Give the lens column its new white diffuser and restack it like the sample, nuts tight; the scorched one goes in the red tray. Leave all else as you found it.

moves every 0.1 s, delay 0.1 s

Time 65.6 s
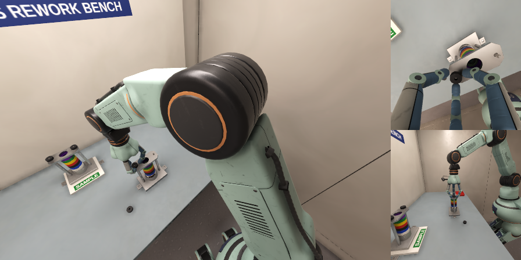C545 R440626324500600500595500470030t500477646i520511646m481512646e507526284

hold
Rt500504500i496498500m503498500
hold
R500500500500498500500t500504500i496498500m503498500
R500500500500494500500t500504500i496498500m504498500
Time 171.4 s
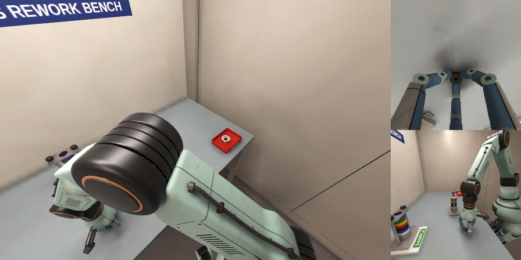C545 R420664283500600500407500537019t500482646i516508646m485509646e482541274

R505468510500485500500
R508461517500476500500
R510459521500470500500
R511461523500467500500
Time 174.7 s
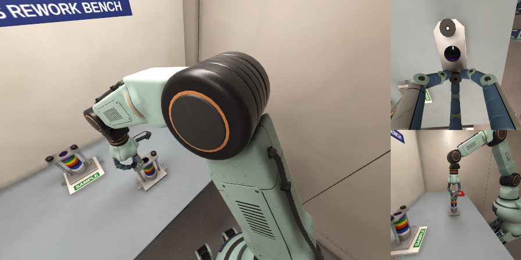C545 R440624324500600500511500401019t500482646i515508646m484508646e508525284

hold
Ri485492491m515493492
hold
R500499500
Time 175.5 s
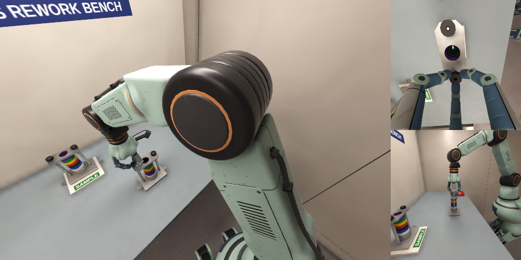C545 R440623324500600500511500401019t500482646i515508646m485508646e508525284

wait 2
R500501500
R500502500
R500503500
R500503500
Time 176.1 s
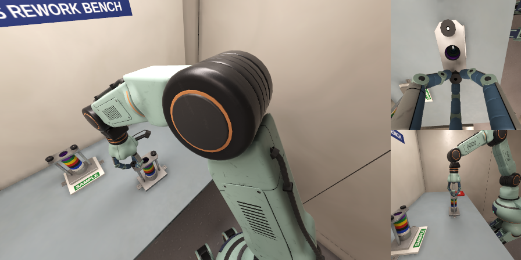C545 R440623324500600500511500401019t500482646i515508646m485508646e508525284

R500504500
R500504500
R500504500
R500504500
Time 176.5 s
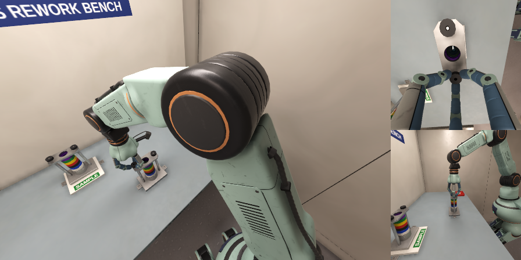C545 R440625324500600500511500401019t500482646i515508646m485508646e508525284

R500503500
hold
hold
R500501500500508500500
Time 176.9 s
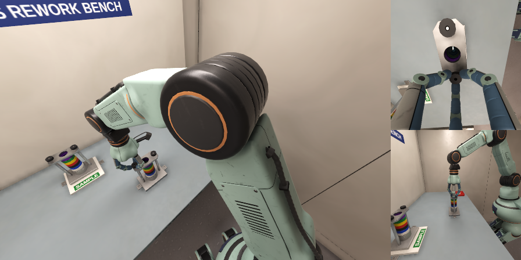C545 R440626324500600500511500401019t500482646i515508646m485508646e508525284

R500501500500519500500
R500501500500534500500i484494492m514491492
R500501500499548500500
R500501500499554500500
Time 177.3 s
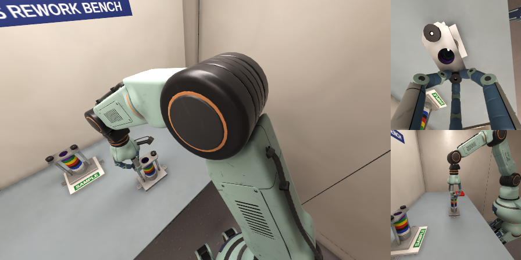C545 R440626324500600500464500407019t500482646i515508646m485508646e507525284

R500501500500555500500
R500501499500556500500
R500501500499556501500
R500501500499556501500
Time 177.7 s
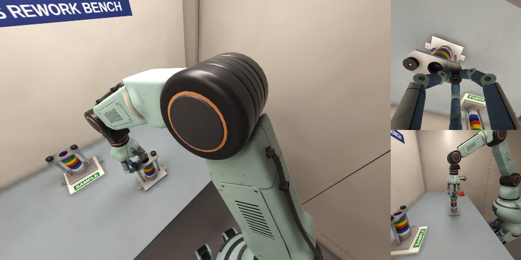C545 R440626324500600500411500454019t500482646i515508646m485508646e508525284

R500501500500555500500
R500501500500555500500
R500501500499556500500
R500501500499555501500
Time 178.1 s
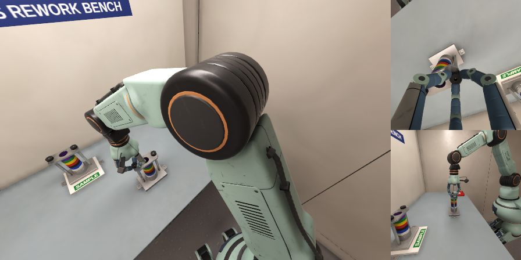C545 R440626324500600500410500545019t500482646i515508646m485508646e508525284

R500501499499555501500
R500501499500555500500
R500501500500556500500
R500501500499555500500
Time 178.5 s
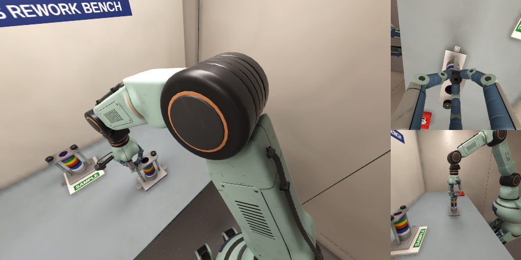C545 R440626324500600501463499593019t500483646i515508646m485508646e508525284

R500501500499555501500
R500501500500555501500
R500501499500555500500
R500501499499555500500
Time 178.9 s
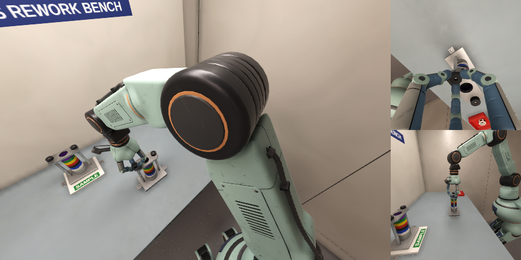C545 R440626324500600500543500590019t500483646i515508646m485509646e508525284

R500501500500555500500
R500501500500555500500
R500501500500555501500
R500501500500555501500
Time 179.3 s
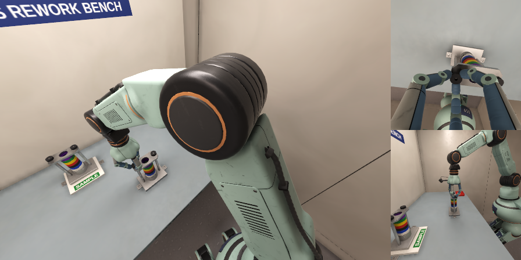C545 R440626324500600500596500529019t500483646i516508646m485509646e507526284

R500501499500552500500
R500501500499533500500
R500501500500511500500
hold
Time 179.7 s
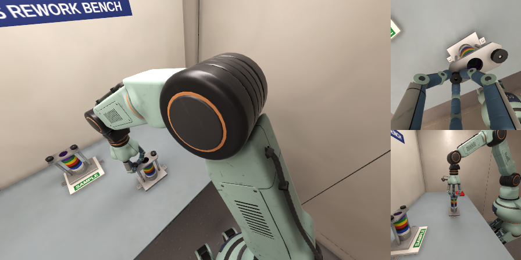C545 R440626324500600500596500471019t500483646i516508646m485509646e507526284

hold
R500500500500498500500t500509496i487495494m510493495
R500499500500493500500t500503499i495498499m504498499
R500499500500473500500t500499500i501500500m499501500
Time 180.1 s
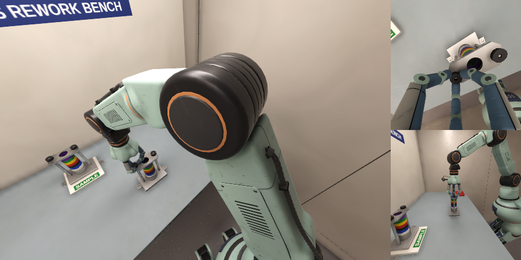C545 R440626324500600500597500474020t500482646i516509646m485509646e507525284

R500500500500452500500t500497500i503501500m498502500
R500500500500442500500
R500500500500441500500
R500500500501441500500t500499500i501501500m499501500
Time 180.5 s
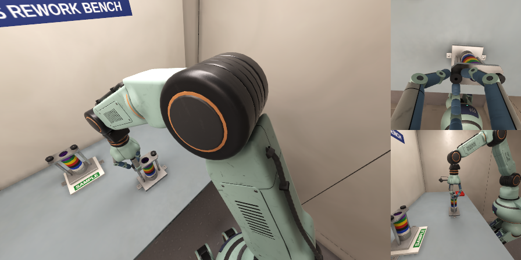C545 R440626324500600500591500541025t500479646i519510646m483510646e508525284

R500500500501441500500t500499500m498501500
R500500499500441499500t500498500i501501500
R500500500500440499500i501501500m498501500
R500500500500440500500
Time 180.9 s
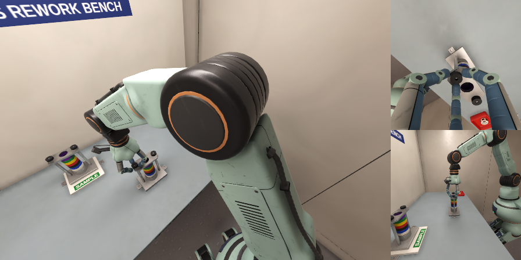C545 R440626324500600500525500597028t500478646i520510646m481511646e508525284

R500500500500441500500
R500500500501440500500i500501500
R500500500501440500500
R500500500500440499500
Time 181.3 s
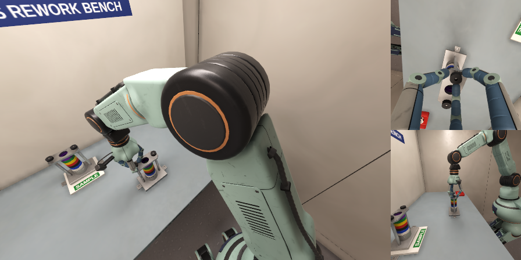C545 R440626324499600500440499580030t500477646i520511646m480512646e508525284

R500500500500440499500
R500500500500441500500
R500500500501440500500
R500500500501440500500
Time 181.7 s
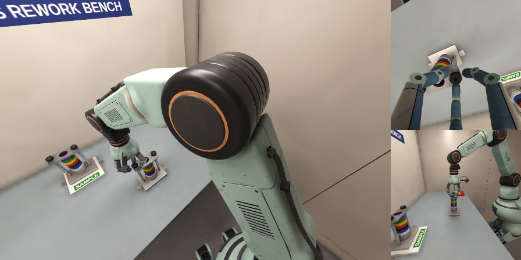C545 R440626324499600500400499504030t500477646i520512646m480512646e508525284

R500500500500440499500
R500500500500441499500
R500500500501440500500
R500500500501440500500
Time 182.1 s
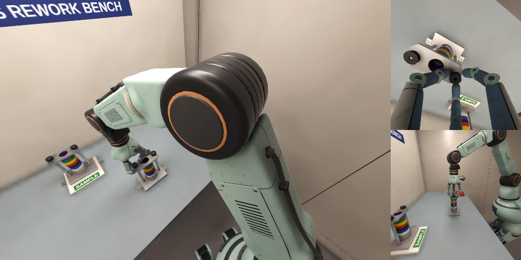C545 R440626324500600499435500424030t500477646i520512646m480512646e508525284

R500500500500441500500
R500500500500441500500
R500500500501441500500
R500500500501440500500
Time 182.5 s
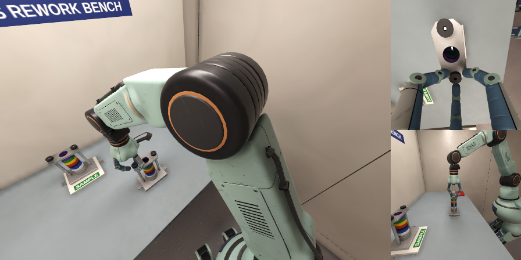C545 R440626324500600499519499402030t500477646i520512646m480512646e508525284

R500500500501445500500
R500500500500466500500
R500500500500488500500
R500500500500498500500
